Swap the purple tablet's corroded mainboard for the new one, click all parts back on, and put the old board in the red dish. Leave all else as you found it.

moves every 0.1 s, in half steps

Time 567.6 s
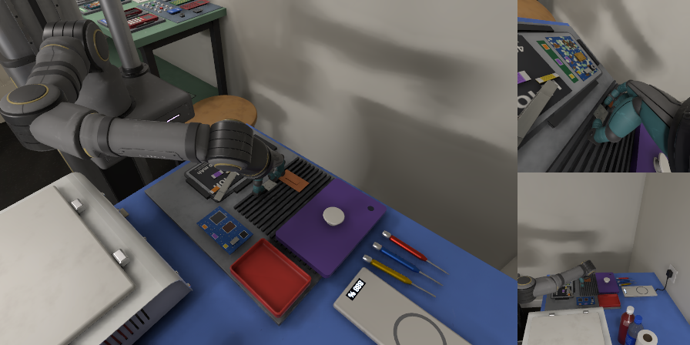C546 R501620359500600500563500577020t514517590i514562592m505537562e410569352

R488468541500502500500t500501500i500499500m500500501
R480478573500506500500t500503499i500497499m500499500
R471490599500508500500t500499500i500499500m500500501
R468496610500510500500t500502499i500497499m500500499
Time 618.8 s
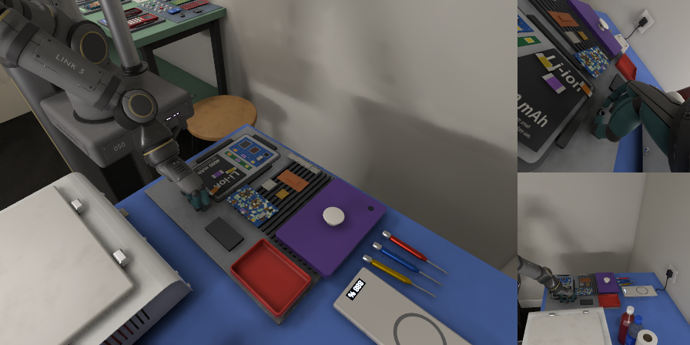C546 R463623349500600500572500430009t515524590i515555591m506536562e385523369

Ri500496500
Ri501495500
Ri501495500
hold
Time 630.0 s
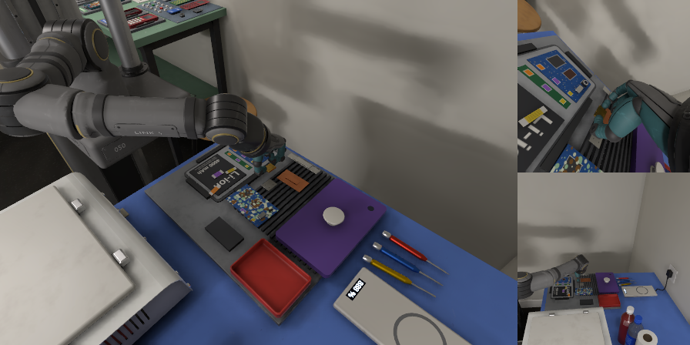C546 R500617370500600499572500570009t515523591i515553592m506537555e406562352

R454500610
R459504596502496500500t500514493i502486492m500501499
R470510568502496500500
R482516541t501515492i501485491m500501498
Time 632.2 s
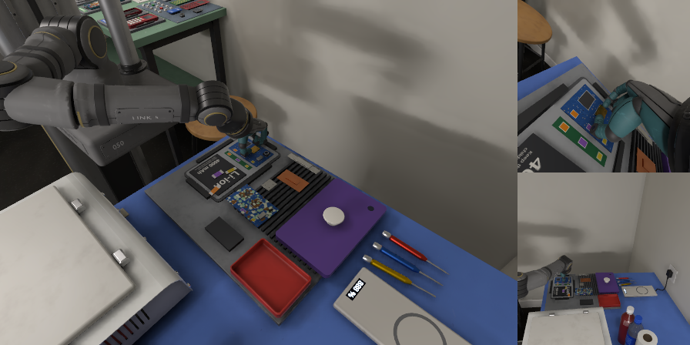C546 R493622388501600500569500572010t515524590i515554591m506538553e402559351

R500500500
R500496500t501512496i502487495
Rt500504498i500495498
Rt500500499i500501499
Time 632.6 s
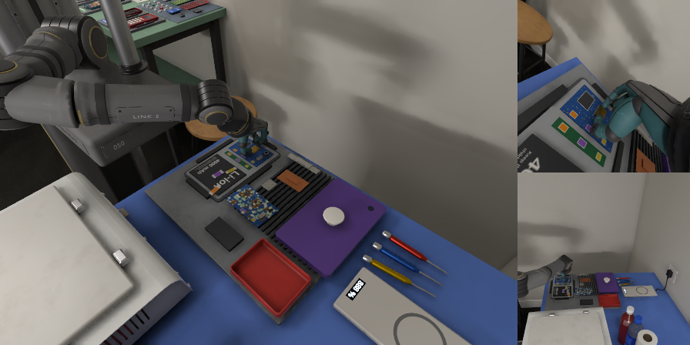C546 R493622388500600500569500572010t515523591i515553592m506538553e402559351

Rt500498499i500502499
Rt500497499i500503499
Rt500497500i500503500
Rt499497500i499504500m500499504
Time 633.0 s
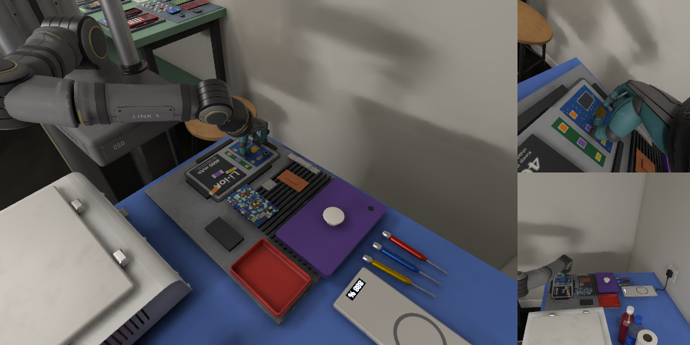C546 R493621388500600500569500572014t515521590i515556591m506538553e402559351

Rm500499506
R500496498t499498501i499504501m500499506
R500482496t500498501i500504501m500500505
R503468488m500500504
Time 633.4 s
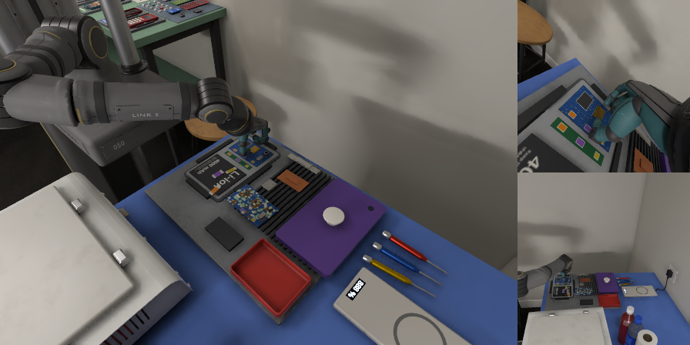C546 R493620388500600499569500572018t514518591i514561592m506537560e402558351

R512468461
R520478427e506518498
R527490401502502500500
R530496389
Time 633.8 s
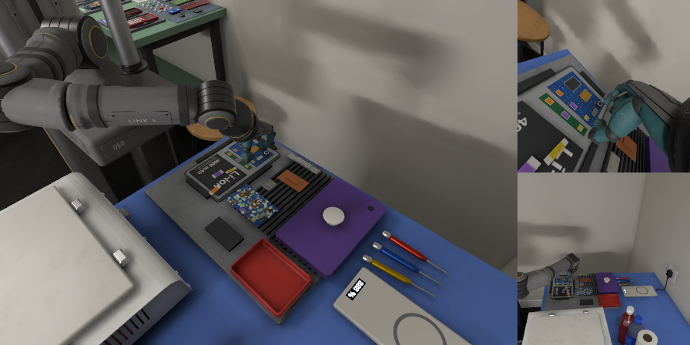C546 R496617376500600500569500572019t514517591i514562592m506537562e402560351

R530498391
R525500401
R520506427
R513512453
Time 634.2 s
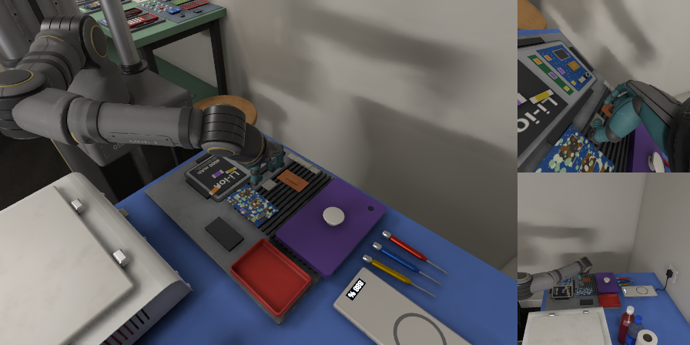C546 R500617361500600501570500572019t514517591i514562592m506537562e407563352

hold
R503506490
hold
hold
hold
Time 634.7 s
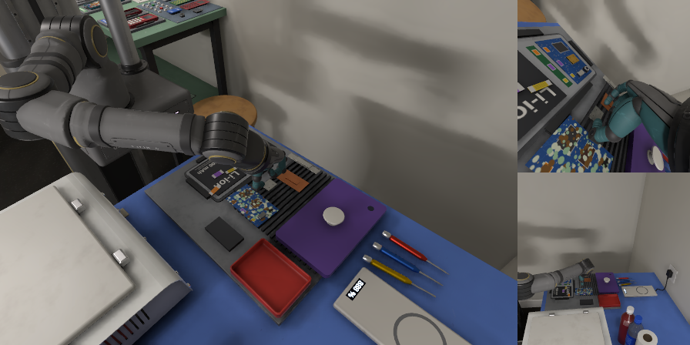C546 R501618359500600500570500572019t514517591i514562592m506537562e408564352

R498508500498504500500
R498514500
R498518500500504500500
R500518500500504500500
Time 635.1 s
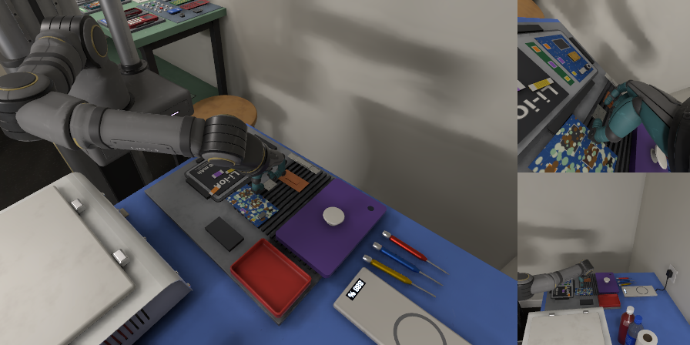C546 R501620359500600500571500570019t514517591i514562592m506537562e408564352

R500512500
hold
hold
hold
Rt500506500i500495500
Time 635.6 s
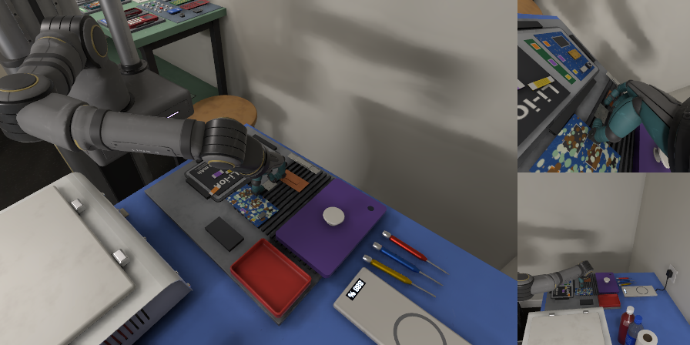C546 R501621359500600500572500570019t514518591i514562592m506537562e407565352

hold
Ri500495500
Ri500495500
Rt500496500i500499500
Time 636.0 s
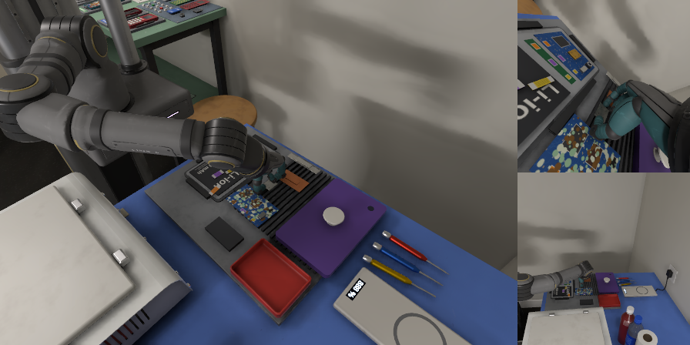C546 R501621359500600500572500570012t514522591i514557592m506537562e407565352

Rt500499499i500497499
Rt500501498m500500498
Rt501504498i501495498m500500497
hold
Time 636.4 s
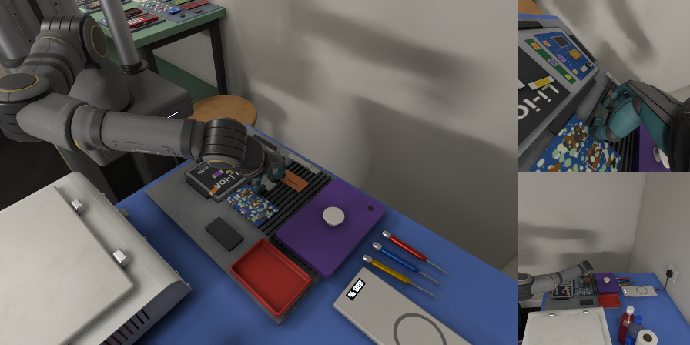C546 R501622359500600500572500570012t514521590i514556591m506537560e407565352

Rt501504499i501495498m500500497
Rt500505499i501494498m500500497
Ri501493498
Rt500506498m500500497
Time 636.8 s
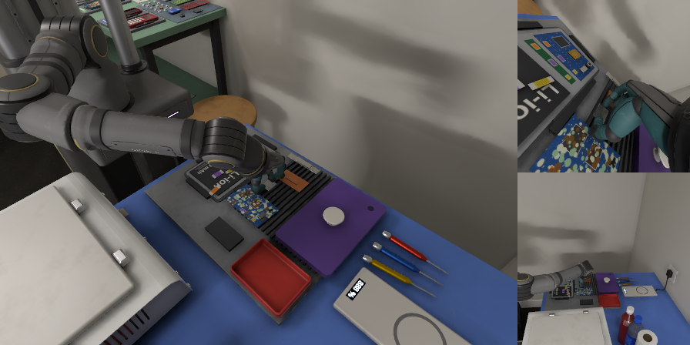C546 R501621359500600500572500570012t514521591i515555592m506537557e407565352

hold
hold
R500488500t500508497i501491496m500501498e496504500
R498476504m500500499
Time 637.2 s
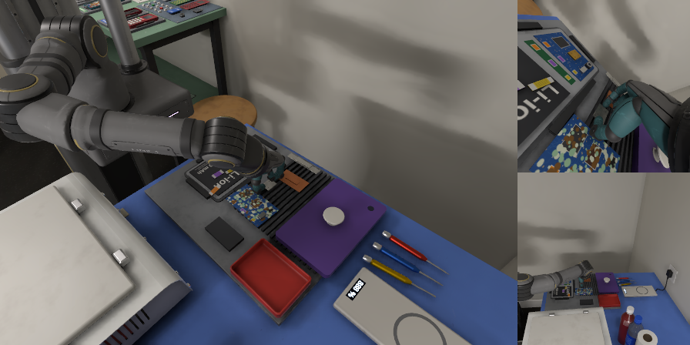C546 R501621359500600500572501570012t514521591i514555592m506537555e407565352

R488470529t501510496i502489495
R477472559500498500500t501511496i502488495m500500501
R465482586t501512495i502488494
R458492602
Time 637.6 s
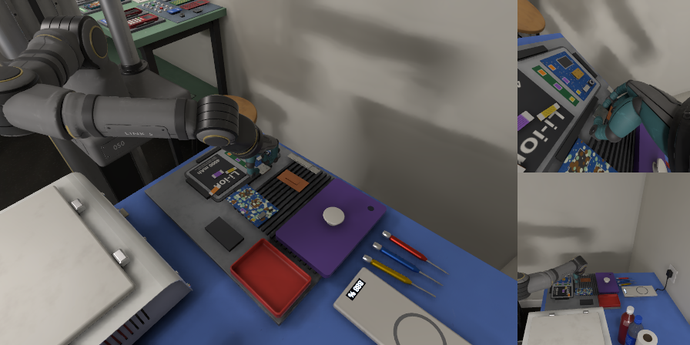C546 R497617369500600499571501570012t514521591i514555592m506537555e403562351

R454498612t501513494i503487493e460476500
R454500614502498500500
R456500608t501514494i503486493m500500499
R461502594t501515493i502486492
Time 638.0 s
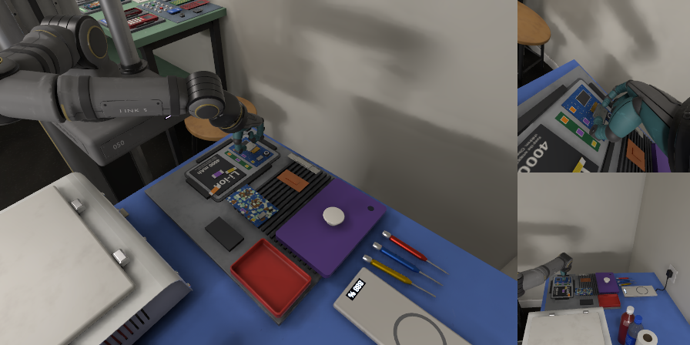C546 R490617387500600499571500571012t514521591i516555592m506538555e398557351

R472510567
R484518539t501516492i501485491m500500499
R493518516
hold
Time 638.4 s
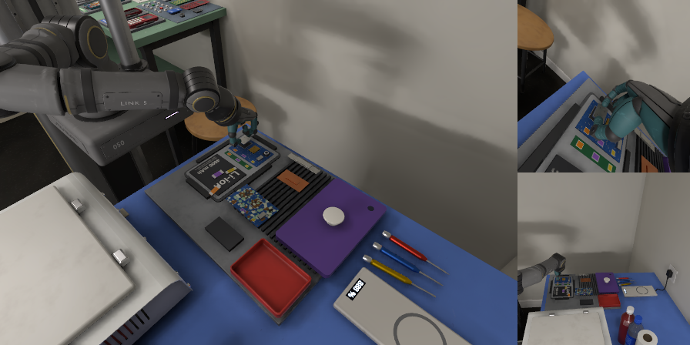C546 R487619394500600500571500571012t514522591i516555592m506538554e397555352

hold
hold
hold
R500504498500504500500
R500508496500508500500
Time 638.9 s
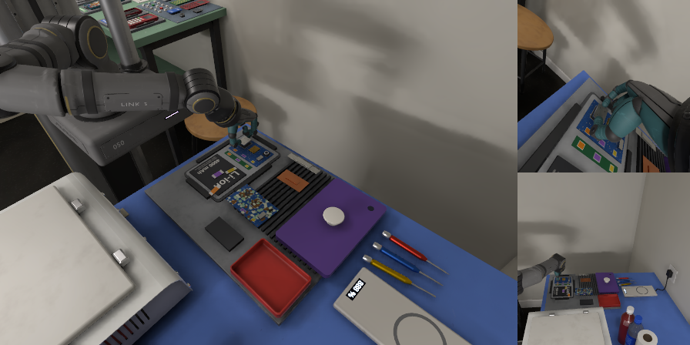C546 R487620394500600500571500570012t514522591i516555592m506538554e397555352

R500512496500508500500
R500514498500506500500
R500514500
R500516500
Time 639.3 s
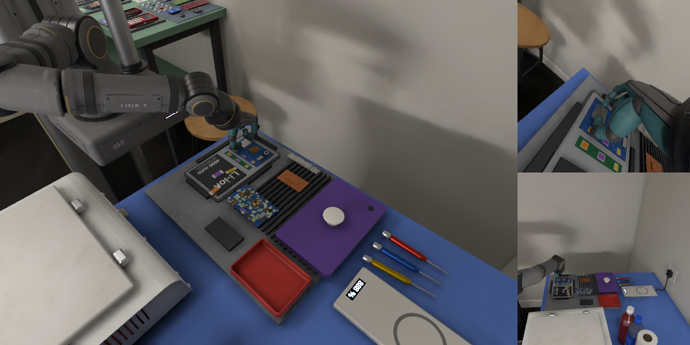C546 R487621394500600500574500568012t514522591i516555592m506538554e397554352

R500518500
R500522500
R500522500
hold
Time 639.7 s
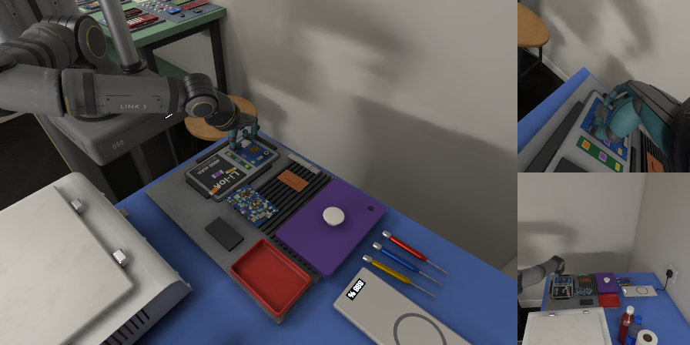C546 R487622394500600500574500567012t514522590i516556591m506538554e397554352

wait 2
R500512500
R500506500
R500500500e500506500
R500496500t501512496i501487495m500500499
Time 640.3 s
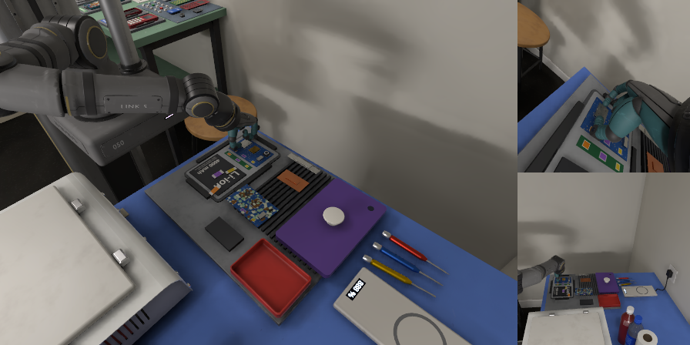C546 R487622394500600500574500567012t514522590i516556591m506538554e397554352

R500496500t500504499i500495499
Rt500499499i500501499m500500501
Rt500498499i500502499m500500501
Rt500497499i500503499
Rt500496500i500505500m500500501
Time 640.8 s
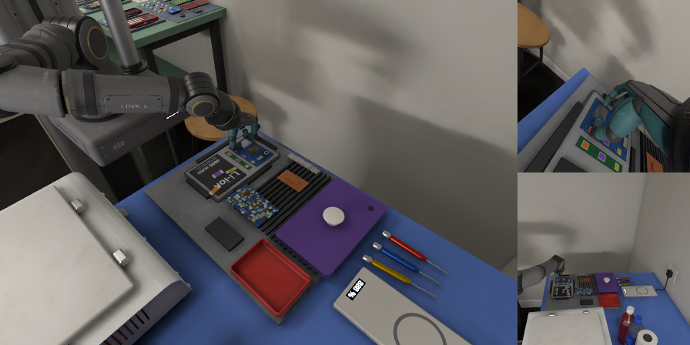C546 R487622394500600500574500568014t514520590i516557591m506538554e397555352

Ri499504501m500499504
Rt500498501m500500505
R500496498t501502501i499498501m500499507
R502482496t501504501i500495500
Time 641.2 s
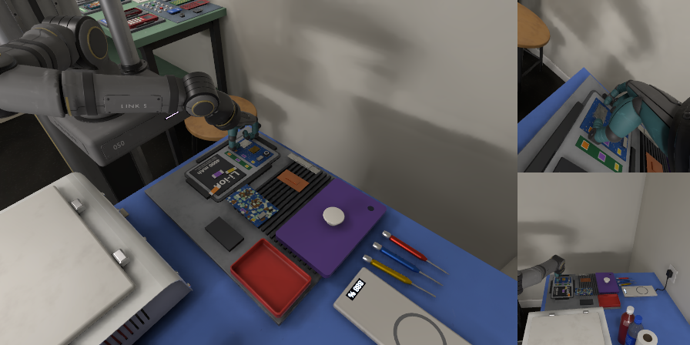C546 R487621394500600500574500568019t514518590i515561592m506537559e397555352

R509468490t501505500i500495500
R528468469t500502500i500499500
R551478445500498500500t500503499i500497499
R570490424500496500500t500499500i500499500e550534497
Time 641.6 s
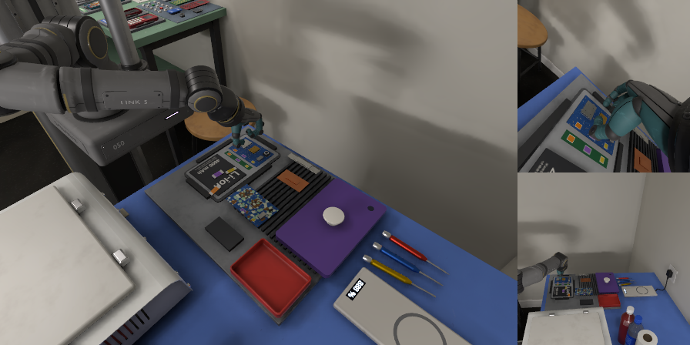C546 R490617389500600500574500568012t514522590i515557592m506536562e399554352

R581496414500494500500t500500499i500497499e566540500
R583498410500494500500t500506498i501493497m500500498e572540504
R583500410500494500500t500501500i500499500m499500500e576534510
R577500416i500502501e575530514
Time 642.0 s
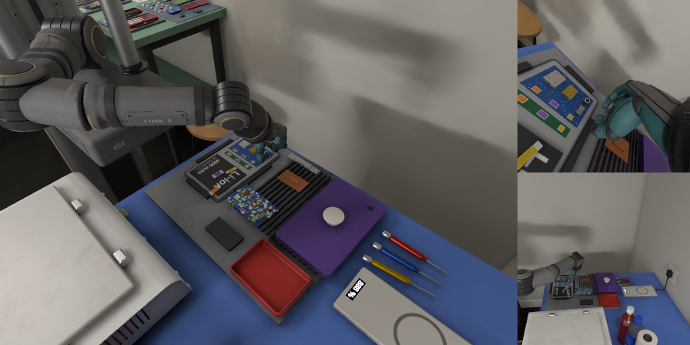C546 R504616375499600500571500570006t514525589i515551590m506536561e410561352

R568502426500496500500e577526518
R551506445t500499501
R534510464
R517508481
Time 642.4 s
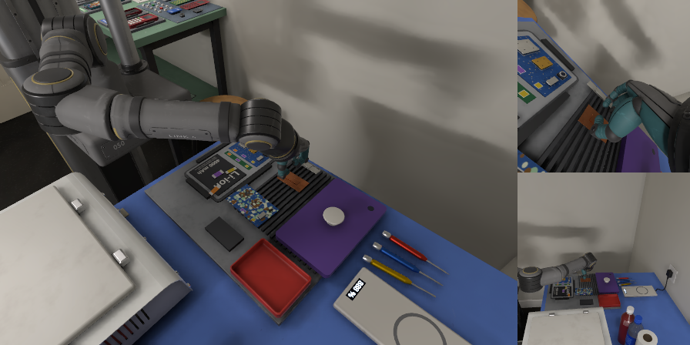C546 R514617365499600501570500572010t514523591i515555591m505536562e421565355

R507504490
hold
hold
hold
R494506496498496498500
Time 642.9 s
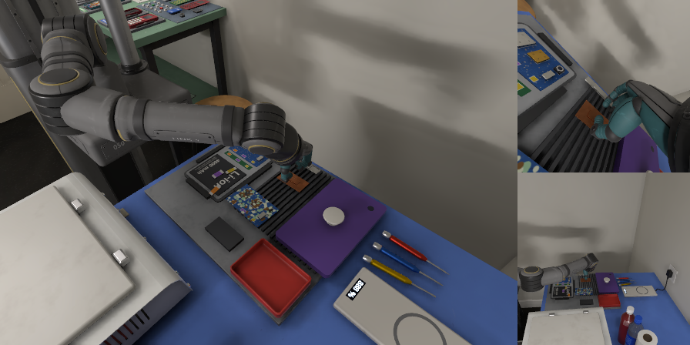C546 R515618364499600500570500572010t514523591i515555591m505536562e422565355

R490514493498494498500
R490518491500494498500
R494518494
R498512496500498500500
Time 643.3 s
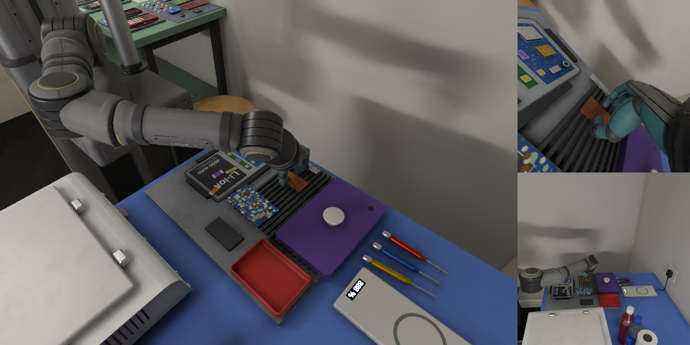C546 R513621363500600500568500574010t514523591i515555591m505536562e421567355

hold
hold
R498500500
Rt500503500i500497500
Rt500505500i500495500
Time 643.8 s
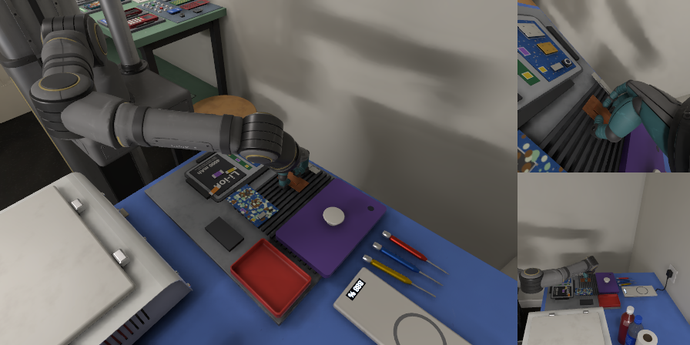C546 R513621363500600500567500574009t514523591i515555591m505536562e421567355

hold
Ri500495500
R500500500t500497500i501495500
Ri501495500
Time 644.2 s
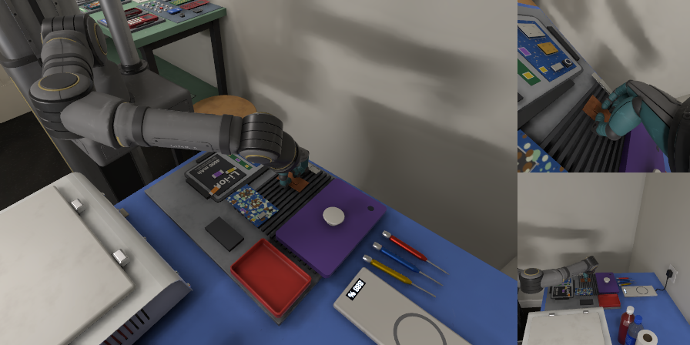C546 R513621363500600500567500574003t514527591i515550592m505536562e421567355

Ri501495500
Ri500495500
Ri500495500
Rt500503499i500498499
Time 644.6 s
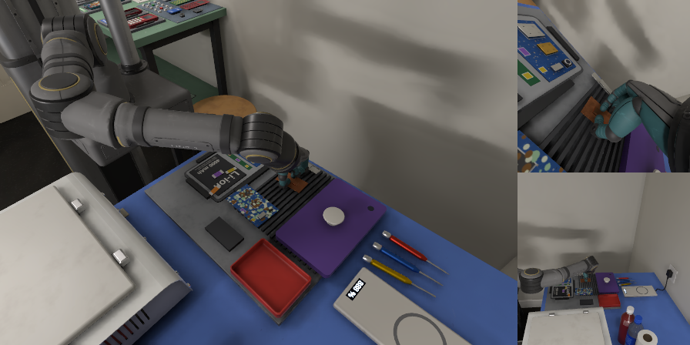C546 R513621363500600500567500574004t514523591i516545592m505536562e421567355

Rt501505498i501498498m501501499
Rm501500498
Rt501505498i501496498m500500497
hold
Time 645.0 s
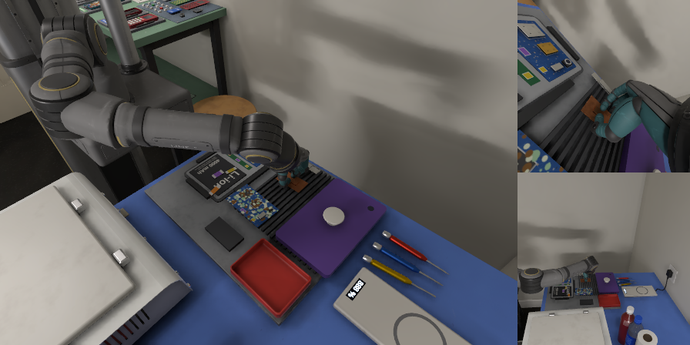C546 R513621363500600500567500574003t515526591i516546592m506536560e421567355

Rt500505498i501494497m500500498
hold
Rm500500498
hold
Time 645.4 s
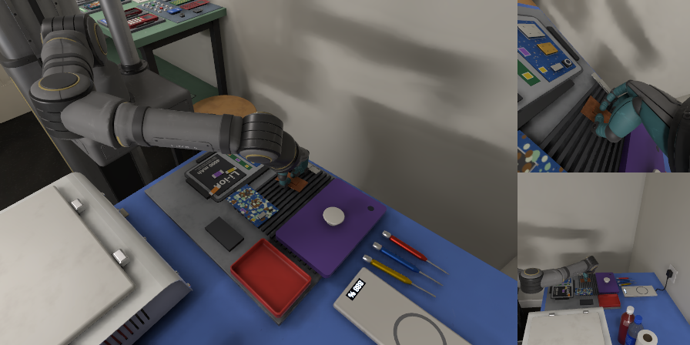C546 R513621363500600500567500574003t515526591i517546592m505536558e421567355

hold
R498484502m500501498
R491468510
R468466536
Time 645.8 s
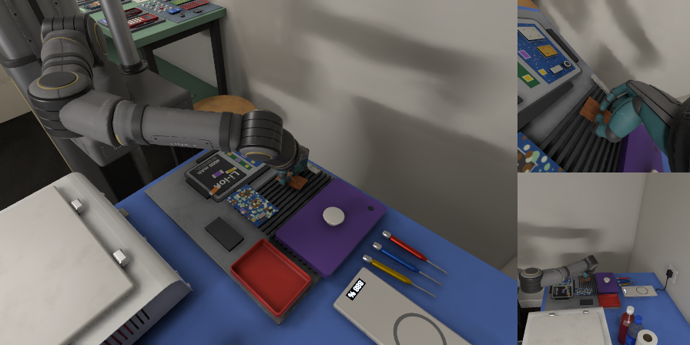C546 R513619363500600499567500574003t515526591i517545592m505537556e420566355

R442476567500502500500e435480480
R419488594t501508497i500492496e415478479
R410496605502502500500
R408498607502502500500t501509496i501491495m500500499
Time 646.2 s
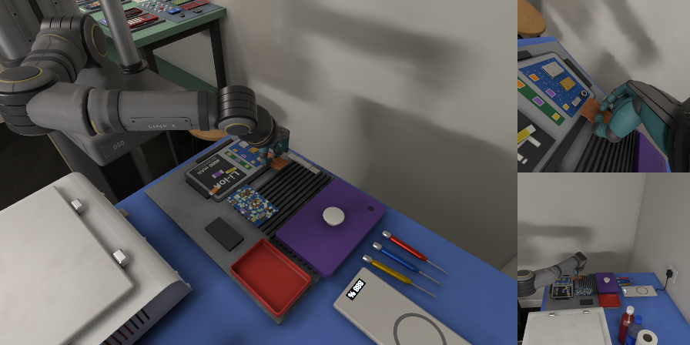C546 R502616376500600499568500573003t515525591i516545592m505537555e408562352

R414502599502502500500
R434508576t501510495m500501498
R455514552
R476512527
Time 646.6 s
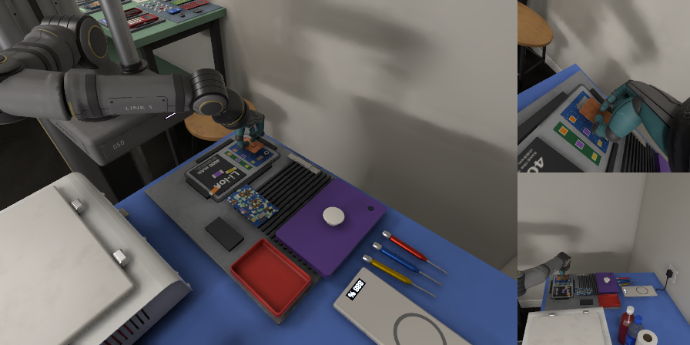C546 R490618390501600499569500573004t515525591i516545592m505538553e399556352

hold
hold
hold
hold
R504506500502502502500
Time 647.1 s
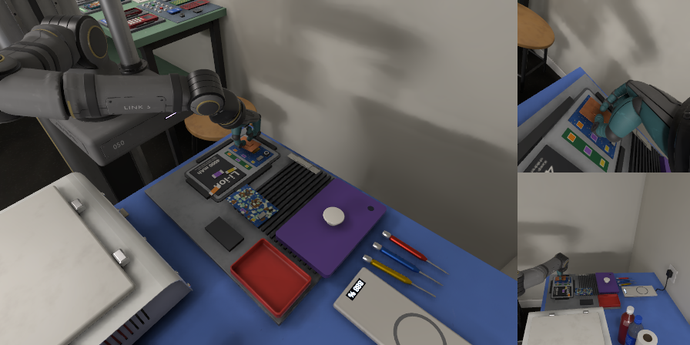C546 R489618391500600500569500573004t515525591i516545592m505538553e398556352

R508512502
R508516502
R504516502500502500500
R500514500
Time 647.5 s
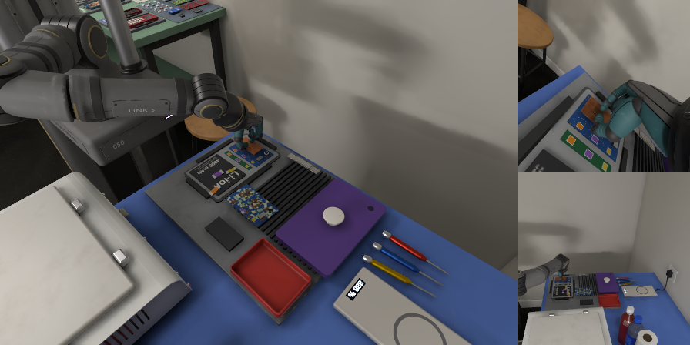C546 R490620392500600500570500572004t515526591i516545592m505538553e400557351

R500516500
R500520500e500516498
R500524500e500516498
R500524500
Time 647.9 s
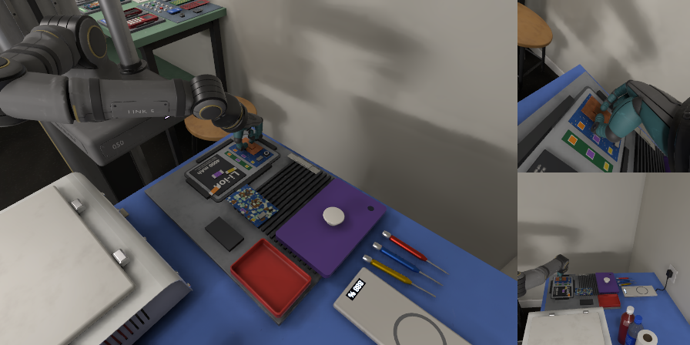C546 R490621392500600500570500571004t515526590i516546591m505538553e400558351

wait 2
R500514500
R500508500
R500502500
R500496500t501507498i501493497
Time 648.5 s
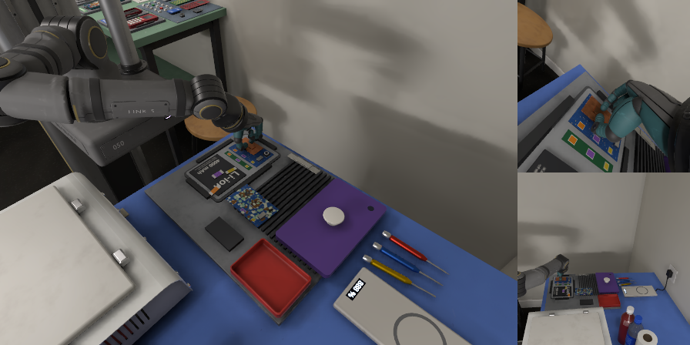C546 R490621392500600500570500571004t515526590i516546592m505538553e400558351

Rt500502499i500498499
Rt500500499i500501499
Rt500498499i500502499
Rt500497499i500503499
Rt500497500i500503500
